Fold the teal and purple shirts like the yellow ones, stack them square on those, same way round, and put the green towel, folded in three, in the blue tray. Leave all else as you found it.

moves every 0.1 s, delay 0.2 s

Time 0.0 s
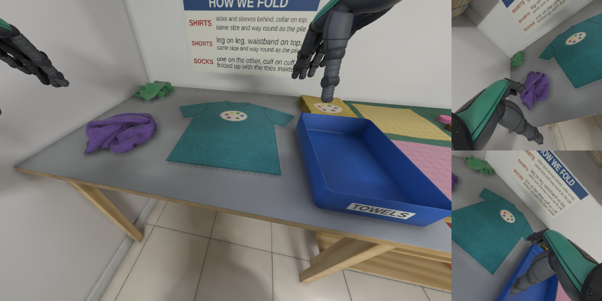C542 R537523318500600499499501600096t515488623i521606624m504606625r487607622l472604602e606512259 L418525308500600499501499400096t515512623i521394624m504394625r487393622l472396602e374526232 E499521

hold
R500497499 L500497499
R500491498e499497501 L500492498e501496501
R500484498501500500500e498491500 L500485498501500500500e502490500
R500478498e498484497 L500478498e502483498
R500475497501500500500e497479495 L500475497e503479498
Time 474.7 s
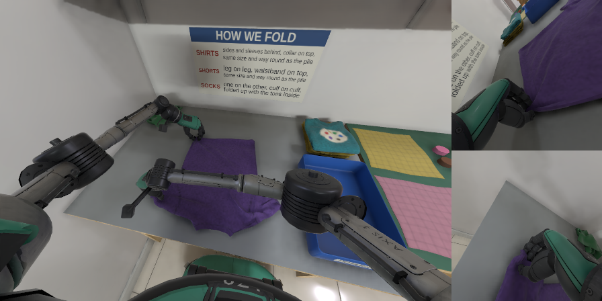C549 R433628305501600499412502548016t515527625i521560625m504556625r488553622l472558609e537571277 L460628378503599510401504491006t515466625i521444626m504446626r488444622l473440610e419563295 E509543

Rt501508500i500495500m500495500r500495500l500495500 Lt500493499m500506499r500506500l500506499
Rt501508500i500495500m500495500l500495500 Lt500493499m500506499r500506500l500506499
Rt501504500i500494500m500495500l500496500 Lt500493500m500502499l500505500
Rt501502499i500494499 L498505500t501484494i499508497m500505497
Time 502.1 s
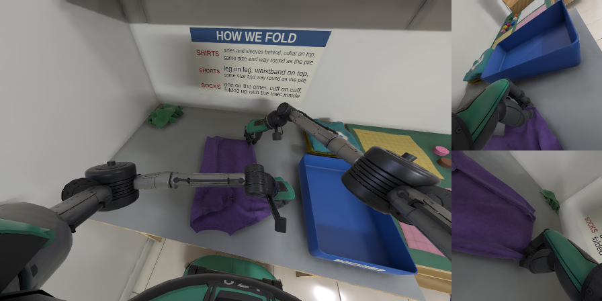C549 R526629369499600510405496531000t515537626i522552626m504550627r487547622l472549609e569561282 L539629295499600500404499472000t514464624i521449626m504448625r487453622l472451609e432578289 E509543

Rt504535482
Li497519491
hold
hold
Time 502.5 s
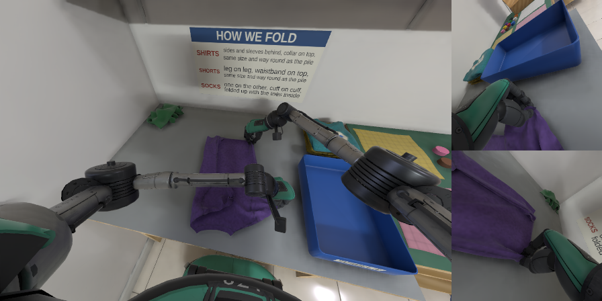C549 R526629369499599510405496531000t516539625i521552626m508549626r487547622l472549609e569561282 L539629295499600500404499472000t514464624i521449626m502449625r487453622l472451609e432578289 E509543

R500499499 L497495501500501500500i498520491
R499495499499500499500 L493487501500502500500
R497488500 L489476501500504499500
R494483500499500498500t503532484i498482492m497489494 L485470501500505499500t505467485m503510496
R491481500t502524490i499487495m497491496 L480469501500506499500
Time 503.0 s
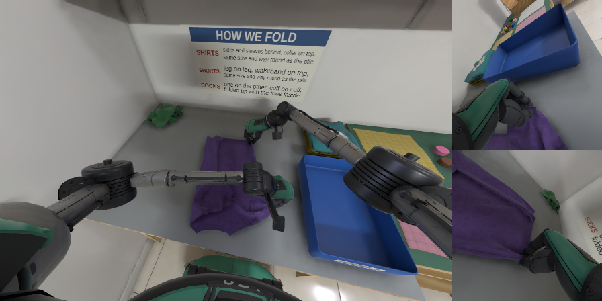C549 R525627369500600509405497531000t516539625i521552626m508550626r487547622l472549609e570561281 L537624295499600500403499475000t515463624i521449626m502449625r487453622l472451609e429576290 E509543

R489483500t501518493i499490496m497493496e501490504 L475473502500506500500m502510495
R486485501500499499500 L469478502500506500500t504467484i498521490m500511494
R484487502 L466481503500505500500
R482492502500499499500m501494497 L463488503500505501500
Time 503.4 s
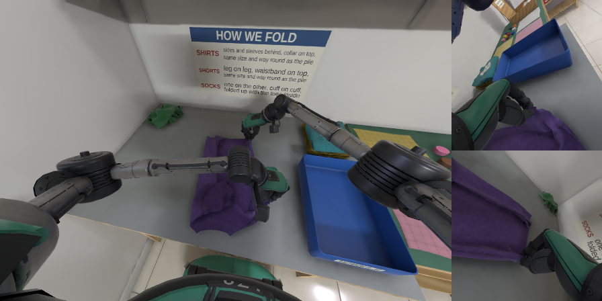C549 R521620369502600509405499531000t515540625i522552626m503549626r487547622l472549609e571557283 L527613296500600500402501482000t515463624i521448626m505449626r487453622l472451609e419570291 E509543

R482496502499499499500 L463494503500506501500
R482501501499499499500 L462501503499507501500
R481503501500498499500 L462505504499507500500
R482506501 L463508503499507500500e468484483
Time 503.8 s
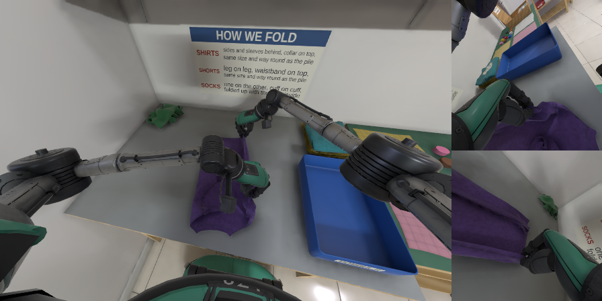C549 R514618370503600508405501530000t515540625i522552626m503549626r487547622l472549609e564555285 L513610297500600501400500490000t516463624i521448626m505449626r487453622l472451609e405564287 E509543

R483507501500499499500 L465510502500506501500
R485509501500499498500 L468516502500506501500
R487511502 L472522502500506500500
R489510502500499499500 L478522502499505500500
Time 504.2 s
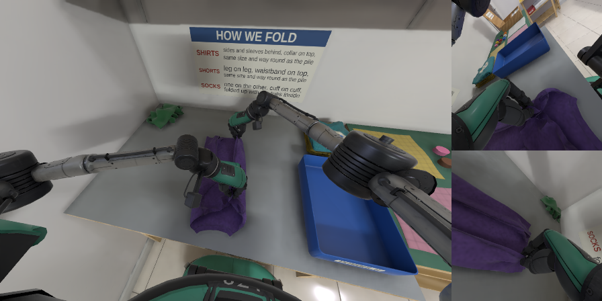C549 R508621370504600508404502528000t515540625i522552626m503549626r487547622l472549609e556555286 L499614298500600501400500499000t516463624i521448626m505449626r487453622l472451609e394559280 E509543

R492508501500499499500 L484517501499504500500
L491509501
R499501500 L497503500
R501500500500500500500
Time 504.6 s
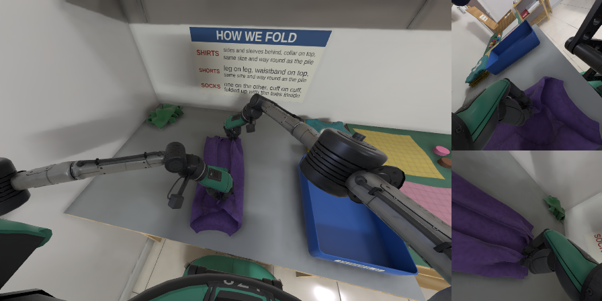C549 R504624371506600508404503527000t515540625i522552626m503549626r487547622l472549609e546554286 L492621298501600500400501505000t516463624i521448626m505449626r487453622l472451609e390558275 E509543

hold
L500500500
hold
hold
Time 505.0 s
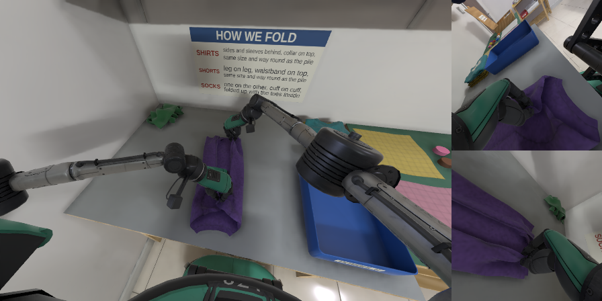C549 R504624371506600508404503527000t515540625i522552626m503549626r487547622l472549609e545553286 L491621298500600500400500505000t516463624i521448626m505449626r487453622l472451609e390558276 E509543

R498500499 L496501500500501501500
R496501499501500500500 L491502500500502500500
R496502498 L488503501500502500500
R497502498 L488503501500502500500
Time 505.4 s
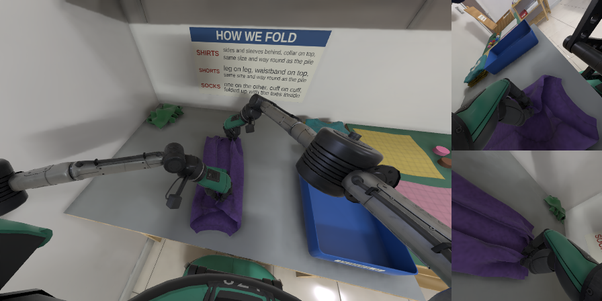C549 R503624371506600508404503527000t515540625i522552626m503549626r487547622l472549609e545554286 L490622299500600500400500506000t516463624i521448626m505449626r487453622l472451609e389558275 E509543

R498500499501500500500 L493502501
hold
hold
hold
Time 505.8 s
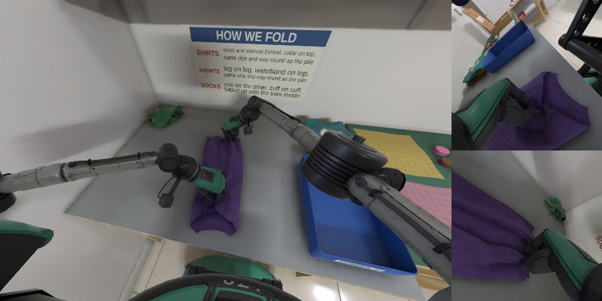C549 R503625370506599509404503527000t515540625i522552626m503549626r487547622l472549609e548555286 L487622299500600500400500507000t516463624i521448626m505449626r487453622l472451609e387557273 E509543

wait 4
R500500501502500499500 L498500497
R499501501503500499500 L496501496
R499501501503500499500 L496502496
hold
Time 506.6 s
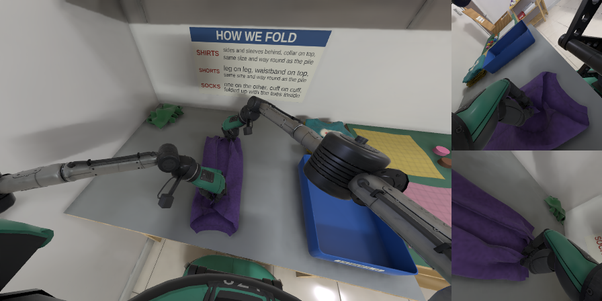C549 R503625371507599511404503527000t515540625i522552626m503549626r487547622l472549609e550556285 L486623298500600500400500508000t516463624i521448626m505449626r487453622l472451609e387556273 E509543

hold
hold
hold
L500499500
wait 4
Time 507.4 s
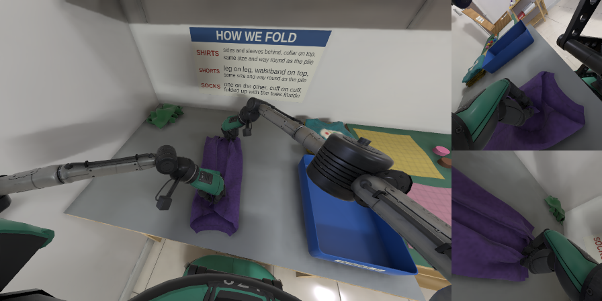C549 R502625371507599513404503527000t515540625i522552626m503549626r487547622l472549609e551556285 L486623298500600500400500507000t516463624i521448626m505449626r487453622l472451609e386556272 E509543

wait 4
Rt501510496i499495498m501500499r500505500l499505501 Lt502477490i498513494m499504496r500495501l499495501
Rt500497499i499509501m501510500r500510500l499512501 Lt500496497i499497498m499492499r500490501l499487501
Rt500488499i499513499m500517499r499518500l500518500 Lt499510500i500487500m499483501r499481500l500481500
Rt500485500i499515500m501516499r500513500 Lt500513501i501486499m500485500r500486500
Ri500510499r501508500l501506499 Lt500514502i501486500m500490500r501493499l501492499
Rt500495500i500504499r501505500l501504499 Lt500506500i500495499m500497499r501495500l501496500
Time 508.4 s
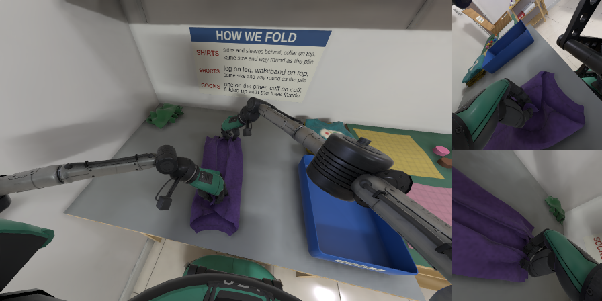C549 R502625371507599513404503527017t515531624i521563626m504563625r487563622l472565610e551556285 L486623298500600500400500508018t515469624i521437626m504435626r487437622l472434610e386556272 E509543

Ri500500499 Lt500501500i500499500m499500500
Rl500503500 Lm500501500l500499500
hold
Li500501500
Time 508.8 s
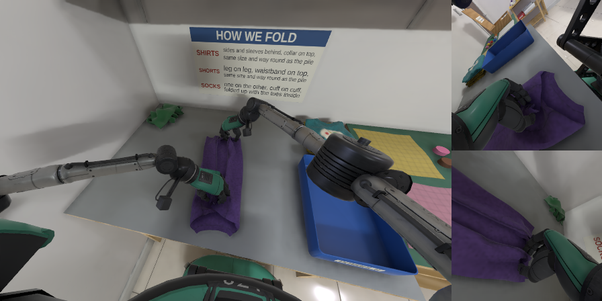C549 R502625371507599513404503527026t515526624i521567625m504567625r488567622l472570609e551556285 L486623298500600500400500508027t515474624i521432625m504433625r488432622l473430609e386556272 E509543

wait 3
R499500499 L498500500
R491500500502500500500 L490501502
R484499500503501499500e498498501 L480500503
R482490496503505500500 L473492506501496500500
R487479488501509502500 L473481507500492500500
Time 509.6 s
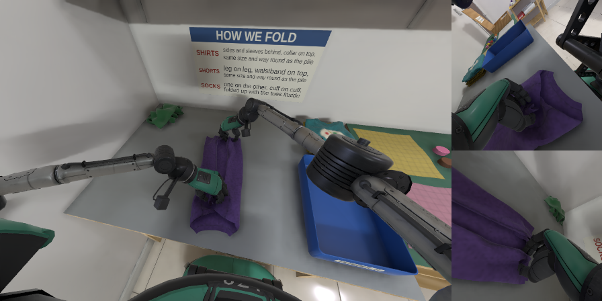C549 R499625371507599515404503527026t515526624i521567625m504567625r488567622l472570609e550556285 L482623298500600500400500507026t515474624i521433625m504433625r488432622l473430609e384554270 E509543

R495468478499512504500 L479471508500489500500
R502462469497513505500 L485466510500487500500
R508467463496514504500 L487470512500486500500
R511474460496514503500e548483489 L488476513499485500500
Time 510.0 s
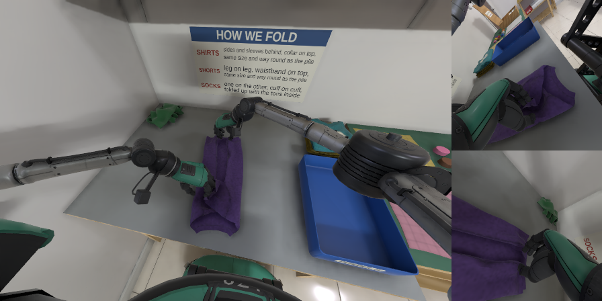C549 R496614364506599514409500541026t515526624i521567625m504567625r488567622l472570609e568553285 L473613302500600501400500494026t515474624i521433625m504433625r488432622l473430609e378546263 E509543

R515481458496513503500e545484486 L489482515500485500500
R519482456496513503500 L489484517500486500500
R523485454495513503500 L490486518500486500500
R524485453495514503500 L491486519500486500500
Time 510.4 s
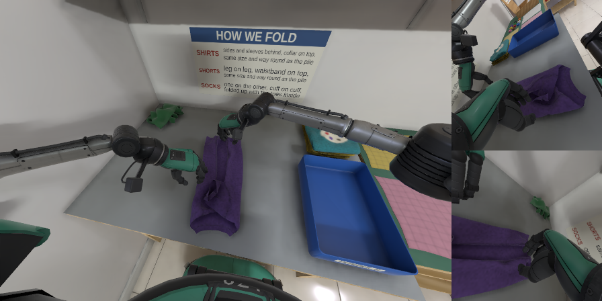C549 R502606347504600508418498558026t515526624i521567625m504567625r488567622l472570609e587547279 L468605308500600500404501473026t515474624i521433625m504433625r488432622l473430609e376541259 E509543

R525486453495514503500 L491487519500485501500
R523487454496513502500 L491487518500486500500
R519489462496510501500 L492489515500488500500
R513491473497508501500e517494484 L494492511500491500500
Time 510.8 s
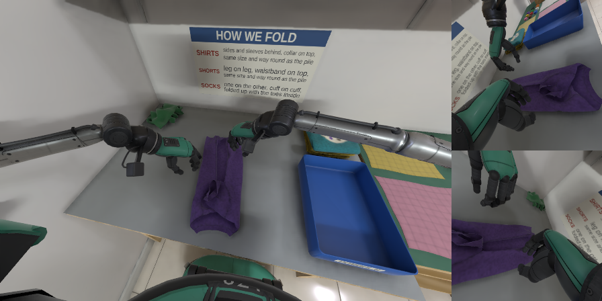C549 R511600328501600503431498572026t515526624i521567625m504567625r488567622l472570609e603545268 L464600315500600500411500455026t515474624i521433625m504433625r488432622l473430609e375539258 E509543

R507495486 L496495506
R503498496
hold
hold
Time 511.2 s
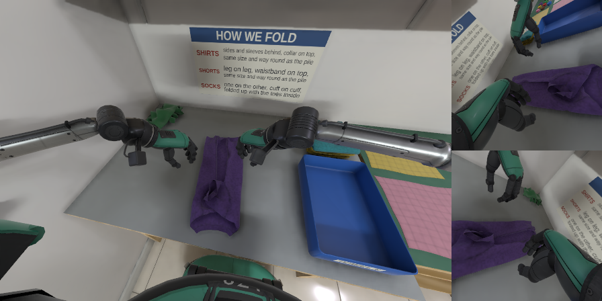C549 R515597321500600501436499577026t515526624i521567625m504567625r488567622l472570609e607543264 L463597319500600500415500448026t515474624i521433625m504433625r488432622l473430609e375538258 E509543

R500499500
B496500500
B484500500
B468500501
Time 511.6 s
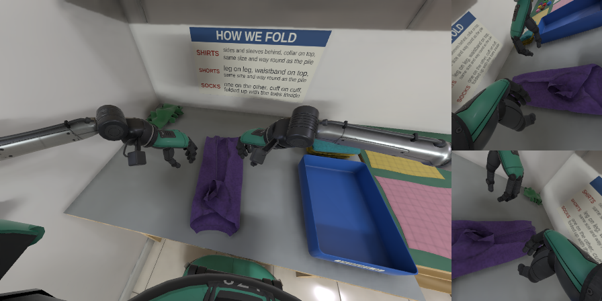C549 R515597321500600500436500577026t515526624i521567625m504567625r488567622l472570609e607543264 L463597318500600500415500448026t515474624i521433625m504433625r488432622l473430609e375538257 E509543

B459500501
B460500501
B472500500
hold
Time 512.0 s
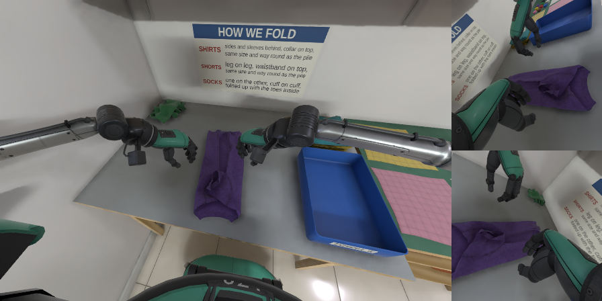C549 R515597321500600501436499577026t515526624i521567625m504567625r488567622l472570609e608544266 L463597319500600500415500448026t515474624i521433625m504433625r488432622l473430609e375539259 E509543

hold
hold
hold
L500497495501500500500
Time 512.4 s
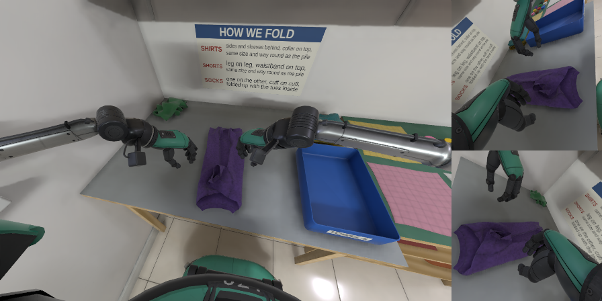C549 R515598320500600500436500577026t515526624i521567625m504567625r488567622l472570609e607543262 L463598318500600499415500448026t515474624i521433625m504433625r488432622l473430609e374538256 E509543

L500498496
hold
hold
hold
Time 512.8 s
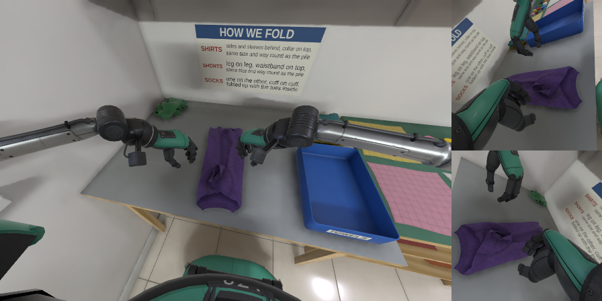C549 R515597321500600500436500577026t515526624i521567625m504567625r488567622l472570609e607543265 L463597319500600500415500448026t515474624i521433625m504433625r488432622l473430609e375539258 E509543

hold
R498503492500501500500t500498500i500503500m500503500r500503500l500503500 L502503494500499500500t500502500i500498500m500498500r500498500l500498500
R496507486500503500500t500493500i500507500m500507500r500507500l500507500 L505507490500497500500t500507500i500493500m500493500r500493500l500493500
R493514477501504500500r500507500 L509513485501495499500
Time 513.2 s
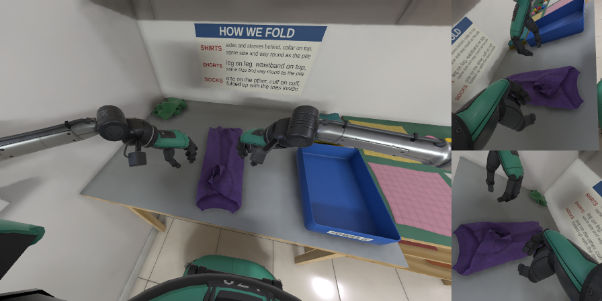C549 R515598320500600500437500577027t515526624i521568625m504568625r488568622l472570609e607544264 L463598318500600500415500447027t515474624i521433625m504432625r488432622l473430609e375539258 E509543

R491516472501505501500 L511516482501493499500
R490519468500506501500 L513518479501492499500
R491519469500506500500 L513519478500492499500
R491521472501506500500 L512521479500493499500
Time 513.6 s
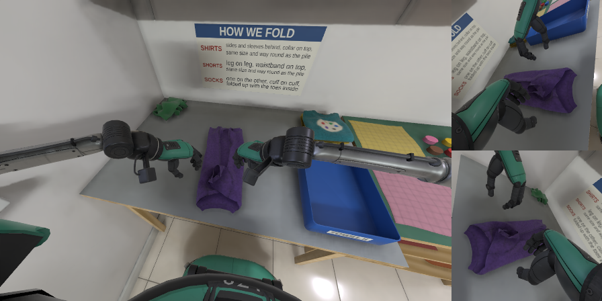C549 R512604310499600501442499581040t515519624i521574625m504574625r488575622l472577609e608549262 L467604311501600501420501440040t515481624i521426625m504426625r488425622l473424609e375540257 E509543

R490524476501506500500e494517500 L511523480501493499500
R489527479501505501500 L510526481502494499500
R490530483502504501500 L509530482502495498500
R492533488502504501500 L507533486501497498500
